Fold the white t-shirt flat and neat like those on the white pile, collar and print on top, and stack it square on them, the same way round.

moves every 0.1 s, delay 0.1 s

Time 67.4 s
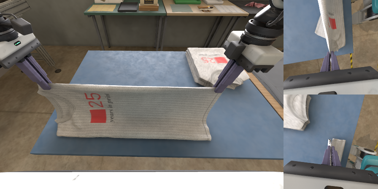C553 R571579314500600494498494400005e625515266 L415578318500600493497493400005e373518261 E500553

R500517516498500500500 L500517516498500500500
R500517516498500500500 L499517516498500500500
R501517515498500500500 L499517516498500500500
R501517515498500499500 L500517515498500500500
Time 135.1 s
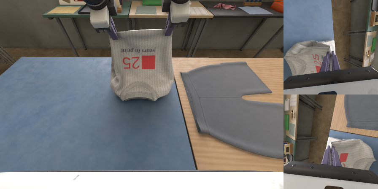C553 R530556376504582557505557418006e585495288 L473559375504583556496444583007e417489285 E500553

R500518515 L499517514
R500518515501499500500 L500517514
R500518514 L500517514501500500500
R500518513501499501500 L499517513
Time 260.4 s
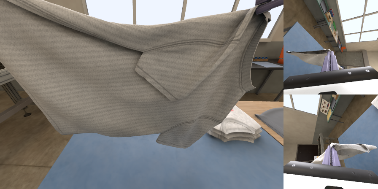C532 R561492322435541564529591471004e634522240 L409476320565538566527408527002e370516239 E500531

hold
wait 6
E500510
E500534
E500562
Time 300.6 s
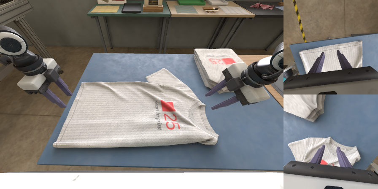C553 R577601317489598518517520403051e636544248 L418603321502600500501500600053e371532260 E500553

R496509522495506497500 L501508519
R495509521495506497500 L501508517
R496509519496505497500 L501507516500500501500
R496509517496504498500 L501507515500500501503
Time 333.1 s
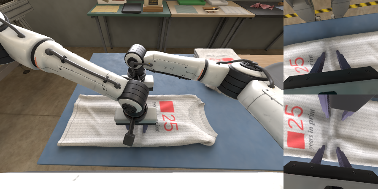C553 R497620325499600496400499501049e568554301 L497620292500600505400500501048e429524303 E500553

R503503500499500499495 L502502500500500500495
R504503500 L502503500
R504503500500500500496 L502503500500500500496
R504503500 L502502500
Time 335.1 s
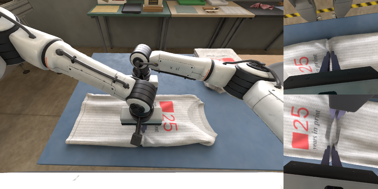C553 R502620324500600495400500501008e572554301 L501620292500600505400499501008e434525304 E500553

hold
L502503500
R502503500
hold
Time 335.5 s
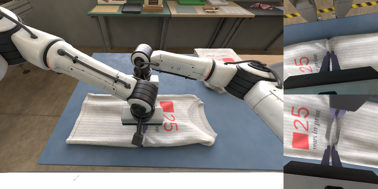C553 R502620324499600495400499501008e573554301 L502620292499600505400499501008e434525304 E500553

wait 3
R502500501 L501500500
R502497501 L501497500
R501494500 L500493500
R500491500 L500490500
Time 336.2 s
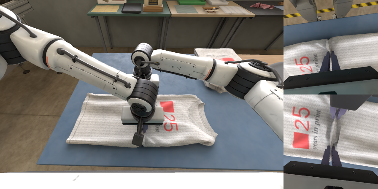C553 R503619324500600494400500501008e573553301 L502619292500600505400499501007e434525303 E500553

R501488500 L500489500
R501487501 L500488500
R500486501 L500486500
R499485501 L500484499
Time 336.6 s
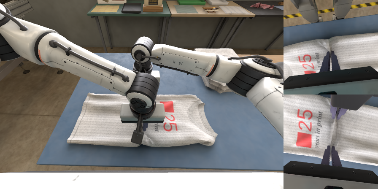C553 R503614325500600495400500501008e573551301 L502614292500600505400500501007e433522303 E500553

R500483500 L500483499
R500482500 L500483500
R500482500 L500482500e498486497
R500481500 L500481500
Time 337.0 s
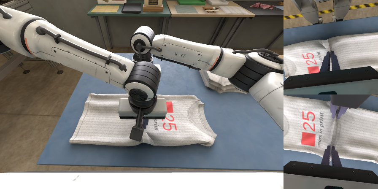C553 R503606325500600494400500501008e573547302 L502606291500600505400500501007e432518302 E500553

R500480501 L500480500
R500480500 L500480499
R500479500 L500479500
R500479500e501481501 L500479500
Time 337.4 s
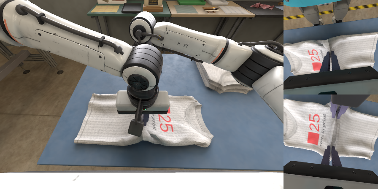C553 R503598325500600495400500501008e572543302 L502598291500600505400500501007e431513301 E500553

R500479500e500474502 L500479500
R500479500 L500479500
R500479500500500500500 L500479500
R500478500e498483500 L500479500
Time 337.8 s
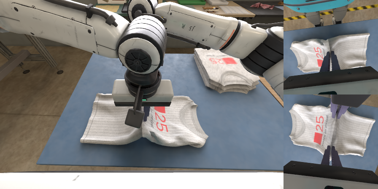C553 R503588325500600495400500501008e572534303 L502588291500600505400500501007e429509299 E500553

R500479500e499477499 L500479500
R500480500501500500500e498479499 L500479500
R500480500e499481498 L500480500
R500480500e499479497 L500481500
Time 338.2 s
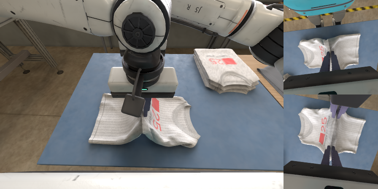C553 R503579325500600495400500501008e572526303 L502579291500600505400500501007e428505297 E500553

R500481500e499482497 L500482500501500500500
R500482500 L500482500
R500483500 L500483500
R500484500e499486497 L500484501
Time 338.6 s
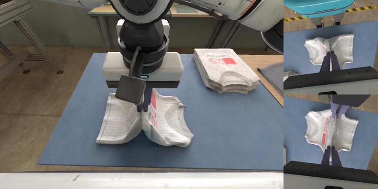C553 R503571325500600496400500501008e572519301 L502571291500600506400500501007e428501295 E500553

R500485500501500500500e500484496 L500485500
R500487500e500486496 L500487499
R500489500 L500489500
R499489500 L500489500
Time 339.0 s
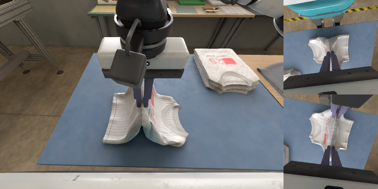C553 R503565325500600496400500501008e571513300 L502565291500600506400500501007e427498294 E500553

R500491501 L500491500
R500493500 L501493500
R500496500
L500499500
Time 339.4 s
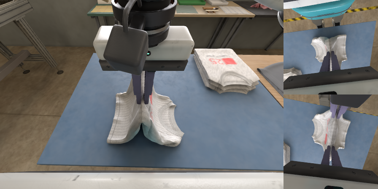C553 R503561325500600496400500501008e570511299 L503561291500600506400500501007e428497293 E500553

hold
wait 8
R500499500 L500499500
R500497500 L500497500
R500495500 L500495500
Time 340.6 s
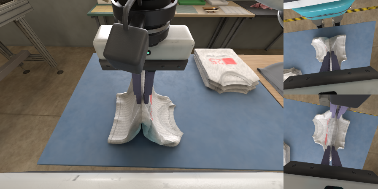C553 R503561325500600496400500501008e570511299 L502561291500600506400500501007e428497293 E500553

R500494500e499491497 L500493500
R500492501e498487496 L500492501
R500490501e498488496 L500491501
R500490501 L500490501
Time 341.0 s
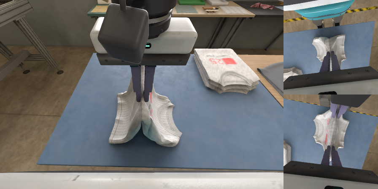C553 R503558325500600496400500501008e570508298 L502558292500600506400500501007e428496293 E500553

R500489502 L500489501
R500488502 L500488502
R500487501e497489495 L500487502
R500486502e496486494 L500486502501500500500
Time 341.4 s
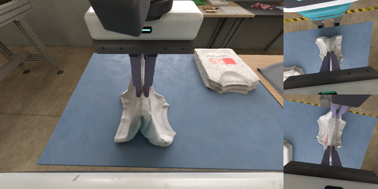C553 R503554326500600496400500501008e569505297 L502554292500600506400500501007e428494292 E500553

R500486502e496488495 L500486502
R500486503e495491496 L500486503
R500486503e495492496 L500487503
R500486503e495492496 L500486503
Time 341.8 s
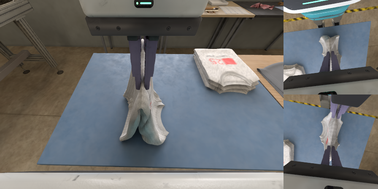C553 R503548327500600496400500501008e567500295 L502548293500600507400500501007e428492290 E500553

R500487503e494490495 L500486503
R500487504e494490495 L500487503
R500487504e494491495 L500488504
R500488504 L500488504
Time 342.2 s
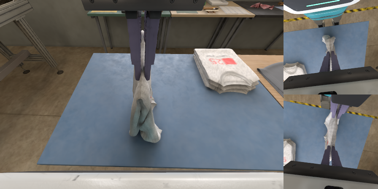C553 R503542328500600496400500501008e564496293 L502542295500600507400500501007e429490289 E500553

R500489504 L500489504
R500490504 L500490504
R500491503e494493495 L500491503
R500492503e494492494 L501492503
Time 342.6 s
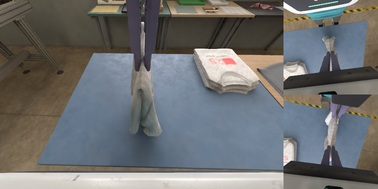C553 R503537330500600496400500501008e561494292 L502537296500600507400500501007e430489288 E500553

R500493502e495494495 L500493502
R500495502e497496497 L500495502
R500497502 L500497502
hold
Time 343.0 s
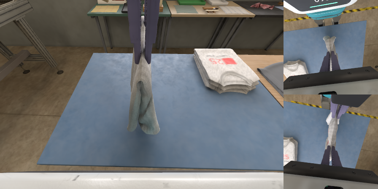C553 R503534331500600496400500501008e559491290 L502534297500600507400500501007e431488288 E500553

hold
hold
hold
hold
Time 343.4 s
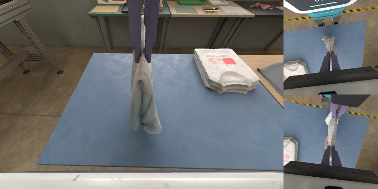C553 R503534331500600496400500501008e559491290 L502534298500600507400500501007e431488288 E500553

hold
hold
hold
hold
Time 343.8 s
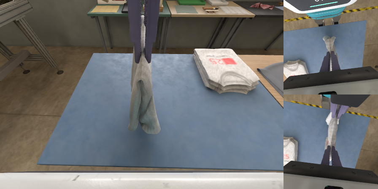C553 R503534331500600496400500501008e559491290 L502534298500600507400500501007e431488288 E500553

hold
hold
hold
hold
hold
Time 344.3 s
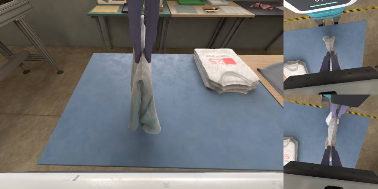C553 R503534331500600496400500501008e559491290 L502534298500600507400500501007e431488288 E500553

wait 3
R500499500501501500500 L499499500500501500500
R501499501501502500500 L499499501501502500500
R502499501501503500500 L499499501501503500500
R502499502502503500500 L498499502502503500500
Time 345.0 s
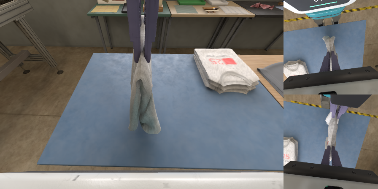C553 R503534331500600497400500502008e559490290 L502534298500600508400500502007e430488288 E500553

R503498502503504500500 L497498502502504500500e496497497
R503498502503505500500 L497497502502505500500
R503498502502506501500 L497498502503506501500e496494494
R504498503503507501500 L496498503503507501500
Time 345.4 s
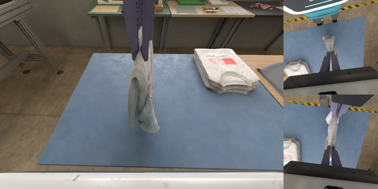C553 R504533332500600501400500508008e561489289 L501533299501599510400500508007e429487287 E500553

R504497502503507500500 L496497504503507501500e494494494
R504497502504508500500 L496497504504508500500e493495494
R505497503504508501500 L495497504504509501500
R506497502504509502500 L495497505504509501500
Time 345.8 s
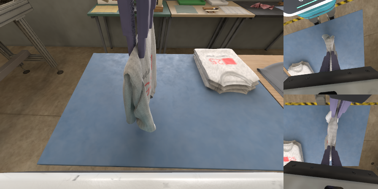C553 R506532333499600506402498519008e564488288 L499532300501599516402498519007e426485285 E500553

R506497502504510502500 L495496505504509501500
R505496502504510501500 L494496505504510502500
R505496502504510501500 L493496506505511502500
R506497502505511502500 L494497506505511502500
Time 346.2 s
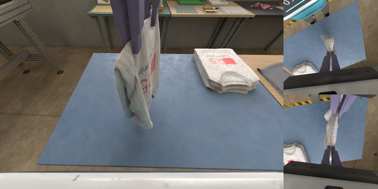C553 R508531334498599512406494533008e569486286 L497531303502598521406495533007e424486284 E500553

R506496501505511503500 L494497506504511503500
R506495500504512503500 L494496507504511503500
R505496500504512503500 L494495507505512503500e491496494
R505497500505512503500 L493496507505512503500e490492489
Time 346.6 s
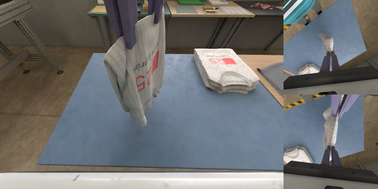C553 R511529335497598519413488548008e573484283 L494529306502596527413489548007e421487284 E500553

R505496500505512503500 L493496507505512503500e491496492
R506495499504512503500 L494495508505512504500e493501497
R505496499504512504500 L494495509504512504500e494502500
R505496499504512504500 L494496509504512504500
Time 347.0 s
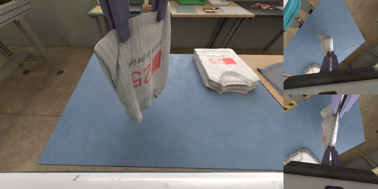C553 R513527334497596526424481562008e578482280 L492527309503594534424480562007e417485281 E500553

R505496498504512504500 L495496508505512504500
R505495498504512504500 L495495509505512505500
R505495497504512505500 L495495509504512505500
R504495497504512505500 L496496509504512505500
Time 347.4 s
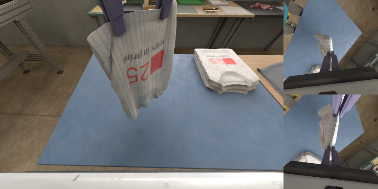C553 R515526334496594533438472573008e582480277 L489526313504592540438471573007e415487282 E500553

R504496497504512505500 L496496509504512505500
R503496497504511505500 L496495509504511505500
R503496497503511505500 L496495509504510505500
R503496497503510505500 L497496509504510505500
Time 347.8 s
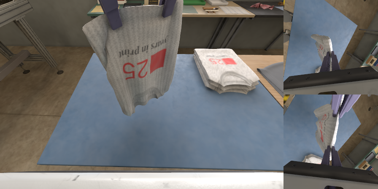C553 R517524332495592540454463581008e586478273 L487524317505590544454463581007e413488282 E500553

R502495496503510505500 L497496509503510505500
R502496496503510505500 L498496508503510505500
R502496497503509504500 L498496508503510505500
R502496497502509504500 L498496508503509505500
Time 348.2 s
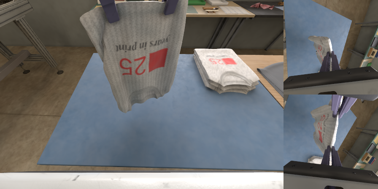C553 R518522331495589545470456585008e588476270 L486522321505588547470456585007e413489283 E500553

R501496497502508504500 L499496507503508505500
R501497497502508504500 L499497507503508504500
R501497497502507504500 L499497506502507504500
R500497497502506504500 L499497506502506504500
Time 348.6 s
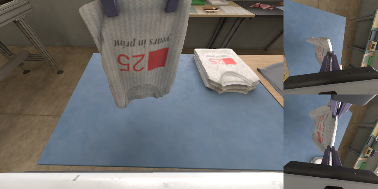C553 R518521330495587549484451586008e589475267 L486521324506586550485451586007e412490283 E500553

R500497497502506504500 L500497505502506504500e500498498
R501498497501505503500 L500498504502505503500e499498498
R500498498501505503500 L500498504501504502500
R500498499501504502500 L500498504501504502500
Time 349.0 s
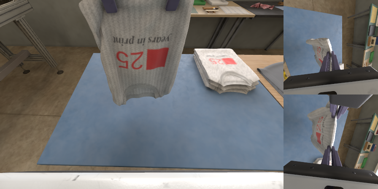C553 R518519328495586551494448585008e590474265 L485519326505585552495448585007e412489283 E500553

R500499499501503502500 L500499503501503502500
R500499498 L500499501501502501500
hold
hold
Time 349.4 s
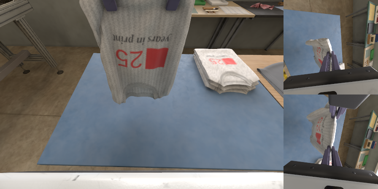C553 R518519328495585553500447585008e591474264 L485519328506585553500447585007e412490283 E500553

hold
R500500500500501500500
hold
hold
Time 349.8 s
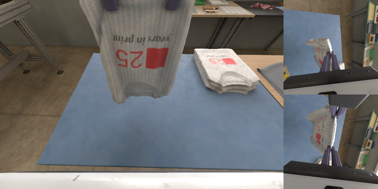C553 R518519328495585553500447585008e590474264 L485519328506585553500447585007e412490283 E500553

R500499500
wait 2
L500500500500501501500
hold
L500500500500500500500
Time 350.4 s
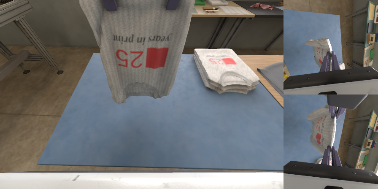C553 R518519328495585553501447585008e590473264 L485519328506585553501447585007e412490283 E500553

hold
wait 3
B499500498
B495500490
B490500477
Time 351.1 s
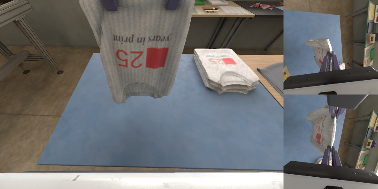C553 R518519328495585553501447585008e590473264 L485519328506585553501447585007e412490283 E500553

L501499499 B484501462
R502499498 L502499499 B478501450
B473501441
L501499499 B471501434
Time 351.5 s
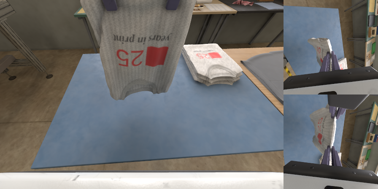C553 R519519328495585553501447585008e590473264 L486519328506585553501447585007e413490283 E500553

B469502428
R500500500 B468503426
B468503428
B470502432
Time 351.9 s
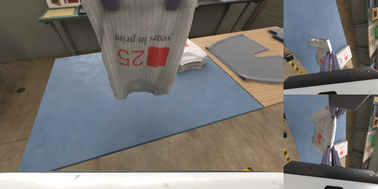C553 R519519328495585553501447585008e591474264 L486519328505585553501447585007e413490283 E500553

L500500500 B473501438
B477501446
B482501457
B487501470
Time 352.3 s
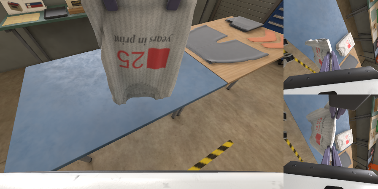C553 R519519328495585553501447585008e590474264 L486519328505585553501447585007e413490283 E500553

R498500501 L498500501 B493500485
L498500501 B499500494
B502500492
B503500482
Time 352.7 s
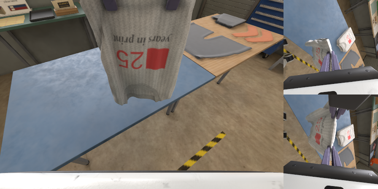C553 R519519328495585553501447585008e590474264 L486519328505585553501447585007e412490283 E500553

B504500471
B505499461
L501500500 B507499452
R501500500 B508500445
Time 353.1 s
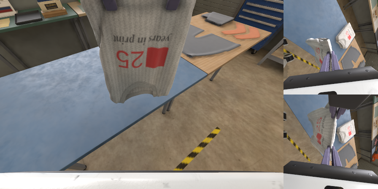C553 R519519328495585553501447585008e590474264 L486519328506585553501447585007e413490283 E500553

Re500498496 L501500500 B509500438
B509499432
B510499427
B511499424
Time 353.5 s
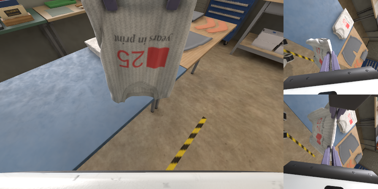C553 R519519328495585553501447585008e590473263 L486519328506585553501447585007e413490283 E500553

R501500500 B512499422
L500500500 B511499421
B511500420
B511500421
